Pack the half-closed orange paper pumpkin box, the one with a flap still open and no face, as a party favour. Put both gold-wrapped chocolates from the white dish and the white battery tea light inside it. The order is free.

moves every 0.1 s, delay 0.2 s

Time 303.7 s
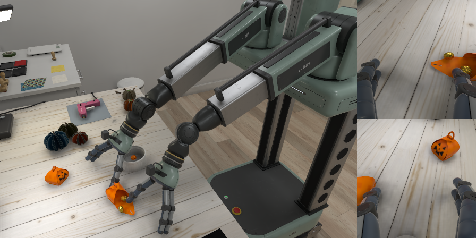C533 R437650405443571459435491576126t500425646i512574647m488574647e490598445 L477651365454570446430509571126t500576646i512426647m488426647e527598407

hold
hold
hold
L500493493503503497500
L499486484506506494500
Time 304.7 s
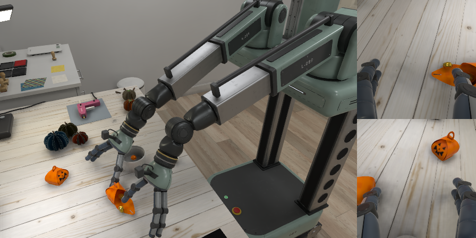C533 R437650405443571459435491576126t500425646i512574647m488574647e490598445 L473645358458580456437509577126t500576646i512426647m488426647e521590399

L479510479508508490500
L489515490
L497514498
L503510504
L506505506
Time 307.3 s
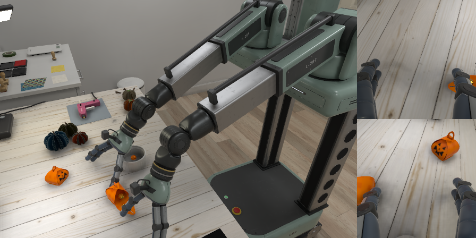C533 R437650405443571459435491576126t500425646i512574647m488574647e490598445 L474648350464584459434508574126t500576646i512426647m488426647e516590388

L499501510504497496500
L503499509
L504498508
L504496507
L504495507
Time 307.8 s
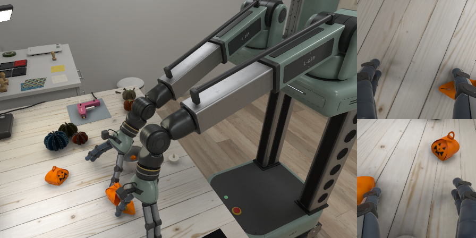C533 R437650405443571459435491576126t500425646i512574647m488574647e490598445 L472650353476591465429508570126t500576646i512426647m488426647e507588386

L505494507
L505494507
L505494507
L505494508
L507494509498500501500
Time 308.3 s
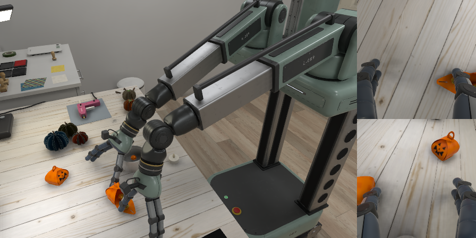C533 R437650405443571459435491576126t500425646i512574647m488574647e490598445 L473649356476591466430508571126t500576646i512426647m488426647e509587389

L512494508495498505500
L518495507491497509500
L524497506488494511500
L526499506487492511500
L520500505490493508500
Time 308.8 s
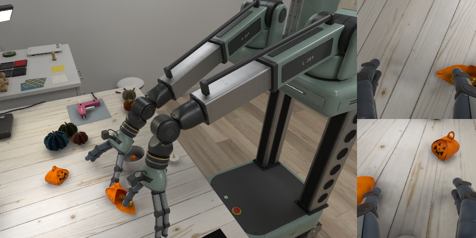C533 R437650405443571459435491576126t500425646i512574647m488574647e490598445 L477647359473588461428508569126t500576646i512426647m488426647e515586394

L511500503
hold
hold
hold
L502501502499498501500
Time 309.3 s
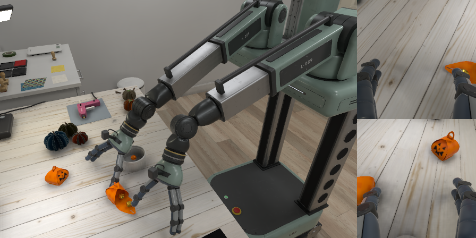C533 R437650405443571459435491576126t500425646i512574647m488574647e490598445 L484646360468580449422508562126t500576646i512426647m488426647e525590402

L504502505498494502500
L507506510496488503500
L509507515494483503500
L505508517493482503500
L500507516494484503500
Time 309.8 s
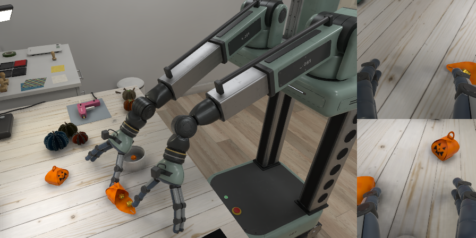C533 R437650405443571459435491576126t500425646i512574647m488574647e490598445 L485648361470578445418508556126t500576646i512426647m488426647e525591404

L492505513496489502500
L488504510
L485502508
L484501507
L483499507
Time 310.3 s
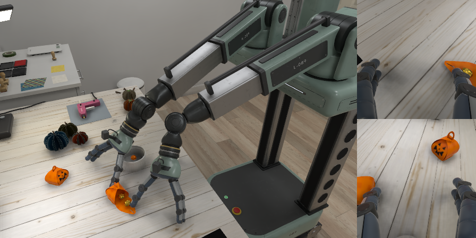C533 R437650405443571459435491576126t500425646i512574647m488574647e490598445 L484650367478573435409508540126t500576646i512426647m488426647e520596414

L483499508
L485499507
L487499506
hold
hold
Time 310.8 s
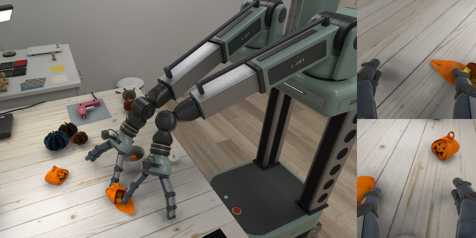C533 R437650405443571459435491576126t500425646i512574647m488574647e490598445 L478651370479573435409509540126t500576646i512426647m488426647e514597416

hold
hold
L502493497t500499500i500501500m500501500
L505487495500501500500t500494502i500505502m500505502
L509481495500505500500t500496500i500503500m500503500
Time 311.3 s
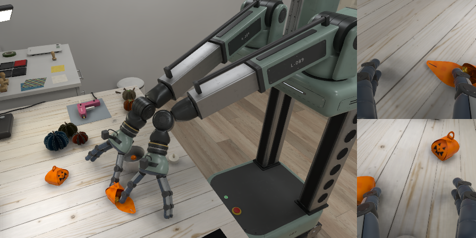C533 R437650405443571459435491576126t500425646i512574647m488574647e490598445 L476651370479573435409509540126t500575646i512426647m488426647e512597417

L513479497500511500500t500492503i500506502m500506502
L515481501500517499500t500499499i500502499m500502499
L515485505500521499500t500495501i500504501m500504501
L514489509500524499500t500484503i500512503m500512503
L513491511500525499500t500499499i500500499m500500499
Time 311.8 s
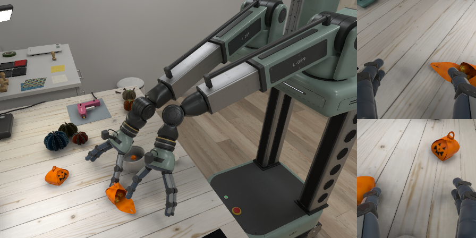C533 R437650405443571459435491576126t500425646i512574647m488574647e490598445 L480644369471573439415509551119t500568647i512432648m488432648e518591415

L512493512499525499500t500496500i500504500m500504500
L511494512499524499500t500507496i500497497m500497497
L511495513499524499500t500498500i500501500m500501500
L511495514500524499500t500487501i500509501m500509501
L510496515500525499500t500497500i500501500m500501500
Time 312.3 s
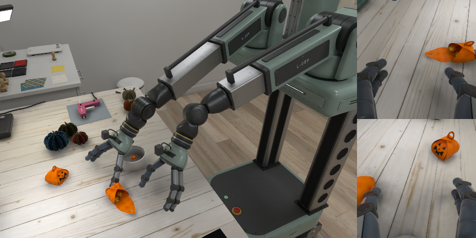C533 R437650405443571459435491576126t500425646i512574647m488574647e490598445 L485641374453574451437511577109t500563647i512437648m488437648e533588413

L509496516500525499500t500494499i500504500m500504500
L509497517499525499500t500504498i500497499m500497499
L509497518499525499500t500495500i500504500m500504500
L509497519499525500500t500502499i500499499m500499499
L509497520499525500500t500494500i500505500m500505500
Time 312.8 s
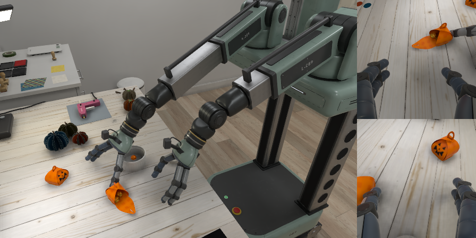C533 R437650405443571459435491576126t500425646i512574647m488574647e490598445 L488640380441574469466512593099t500557647i512441648m488441648e544586410

L509497521499525500500t500502499i500498499m500498499
L508497522499525499500t500496500i500502500m500502500
L509497523499525499500t500502499i500499499m500499499
L509497524499525499500t500495500i500504500m500504500
L509496524499525500500t500501500i500500499m500500499
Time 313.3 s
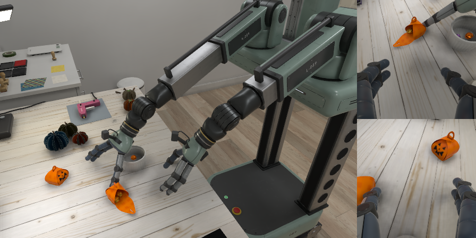C533 R437650405443571459435491576126t500425646i512574647m488574647e490598445 L492639389434575490500513599093t500553646i512443647m488443647e552585408

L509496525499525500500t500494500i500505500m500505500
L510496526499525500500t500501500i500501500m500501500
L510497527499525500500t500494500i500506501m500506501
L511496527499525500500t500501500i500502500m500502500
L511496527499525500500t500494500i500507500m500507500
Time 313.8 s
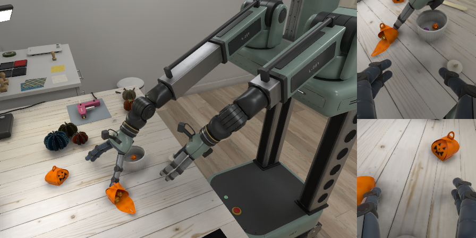C533 R437650405443571459435491576126t500425646i512574647m488574647e490598445 L496638399435575511534515593087t500551646i512447647m488447647e555584406

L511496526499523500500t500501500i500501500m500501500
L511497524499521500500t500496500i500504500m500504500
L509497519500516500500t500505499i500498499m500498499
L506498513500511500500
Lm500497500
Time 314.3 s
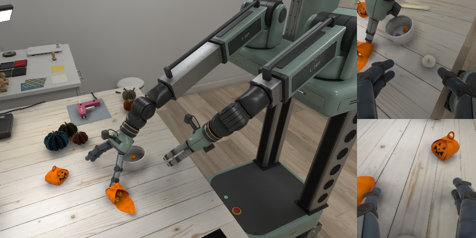C533 R437650405443571459435491576126t500425646i512574647m488574647e490598445 L501637410441575530561517577078t500547646i512452647m488452647e556582405

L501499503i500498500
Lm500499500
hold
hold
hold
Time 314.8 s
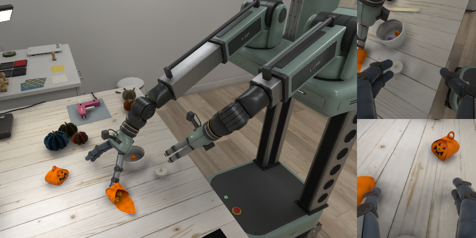C533 R437650405443571459435491576126t500425646i512574647m488574647e490598445 L502637413444575534567517573086t500552645i512449646m488449647e556582405

L497499495t500498500i500501500m500501500
L494500490t500499500
L490500483t500492500i500506500m500505500
L487500478t500496500i500505500
L485500474t500497500i500504500m500504500
L484500472t500498500i500504500m500504500
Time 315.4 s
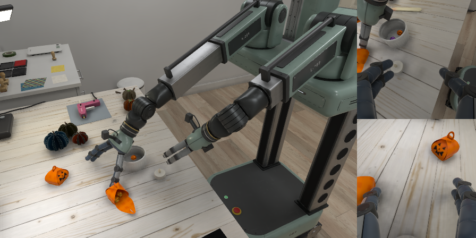C533 R437650405443571459435491576126t500425646i512574647m488574647e490598445 L500637410444575534567517573082t500550645i512451646m488451647e554582403

L484500473t500486499i500512499m500512499
L485499475t500498500i500503500m500503500
L489499481t500500501i500501500m500501500
L492499486t500504501i500497501m500497501
Lm500498500
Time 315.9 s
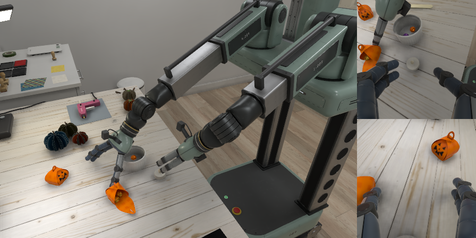C533 R437650405443571459435491576126t500425646i512574647m488574647e490598445 L494637400444575534567517573061t500539645i512461646m488461646e547583393

Li500499500
hold
hold
L497504503t500497500i500502500m500502500
L494510506t500491499i500507500m500507500
L491516509t500497500i500503500m500503500
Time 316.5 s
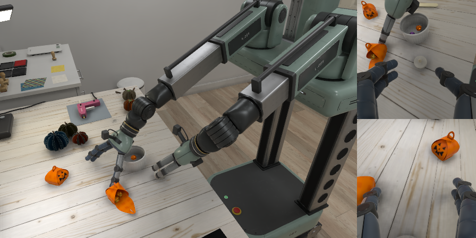C533 R437650405443571459435491576126t500425646i512574647m488574647e490598445 L492637396444575534567517573068t500543646i512458647m488458646e545584390

L490518510t500487498i500511499m500511499
L489519510t500498500i500503500m500504500
L489519510t500492499i500506500m500506500
L489518510t500501501i500501501m500502501
L490517509t500493499i500505499m500505499
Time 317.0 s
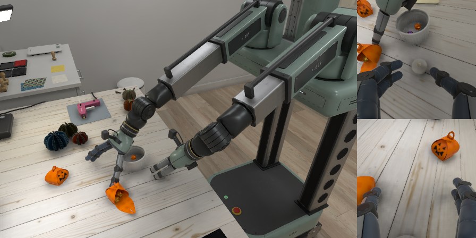C533 R437650405443571459435491576126t500425646i512574647m488574647e490598445 L488644400444575534567517573049t500533645i512467646m488466646e542588392

L491514508t500500501i500502500m500502500
L494512507t500493499i500506499m500505499
L496507504t500502501i500500501m500500501
L498503502
hold
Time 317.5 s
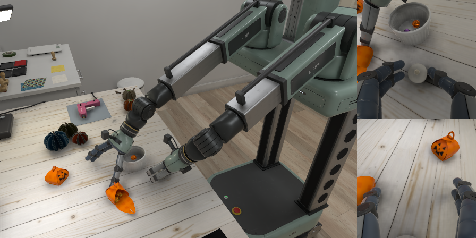C533 R437650405443571459435491576126t500425646i512574647m488574647e490598445 L485650403444575534567517573039t500528645i512472646m488471646e538594395

hold
Lt500496501i500506500m500505500
Lt500496501
Lt500495500i500506500m500506500
Lt500498499i500502499m500501499
L500499500t500494498i500504499m500504499
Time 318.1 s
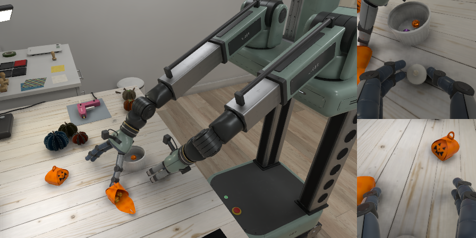C533 R437650405443571459435491576126t500425646i512574647m488574647e490598445 L485651403444575534567516573036t500527646i512474647m488473647e538595395

L501492500t500491497i500506498m500506498
L502484498t500495499i500503499m500505499
L505476495t500498500
L508473493
L509477493
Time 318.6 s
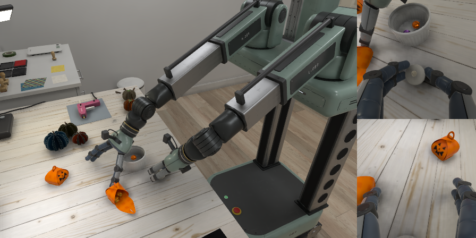C533 R437650405443571459435491576126t500425646i512574647m488574647e490598445 L485649403444575534567517573028t500522645i512480645m488474646e538594395

L507483495t500497499
hold
hold
hold
hold
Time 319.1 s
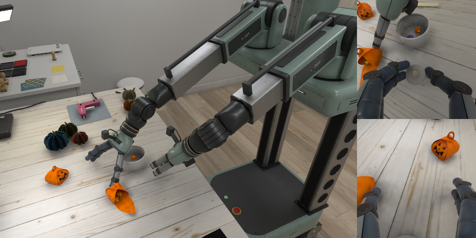C533 R437650405443571459435491576126t500425646i512574647m488574647e490598445 L487641401444575534567517573029t500523645i512480645m488475646e541587394

L497499495500499500500
L492499489500497500500
L484500479500493500500
L477501471500490500500
L471501462500486500500
L467500456500484500500
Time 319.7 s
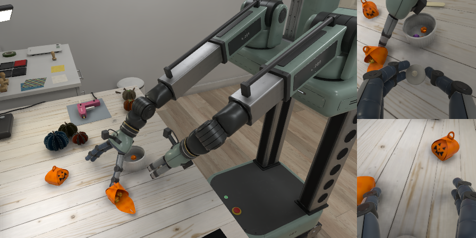C533 R437650405443571459435491576126t500425646i512574647m488574647e490598445 L484641397442575532563517575029t500523645i512480645m488475646e539587392

L465500453500483500500
L465501454499484500500
L469502460499486500500t500496499m500505499
L475503468499489500500t500495499i500501500m500506499
L483502479500492500500t500494499i500502500m500507499
